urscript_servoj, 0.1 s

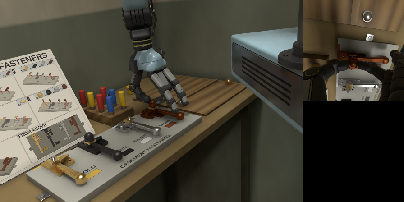R joints -72 54 -41 111 52 41 129, 513 386 62, -4 -5 -100, -64 -76 7, 19, tips 0 -23 158, 30 104 172, 0 19 160, -30 105 171. Torso joints 622. Base. Camera -372 403 401, 94 -1 -35, -6 -99 -11
servoj([-1.2620, 0.9368, -0.7153, 1.9312, 0.9134, 0.7187, 2.2448])
rq_move(223)
set_thumb([0.000, -0.023, 0.158])
set_index([0.030, 0.104, 0.172])
set_middle([0.000, 0.019, 0.160])
set_ring([-0.030, 0.105, 0.171])
set_torso([0.622])
set_base([0.000, 0.000, 0.0000])

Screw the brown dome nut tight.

servoj([-1.2497, 0.9289, -0.6966, 1.9325, 0.8929, 0.7027, 2.1795])
rq_move(220)
set_thumb([0.000, -0.024, 0.158])
set_index([0.030, 0.107, 0.169])
set_middle([0.000, 0.020, 0.161])
set_ring([-0.030, 0.107, 0.170])
set_base([0.000, 0.000, 0.0001])
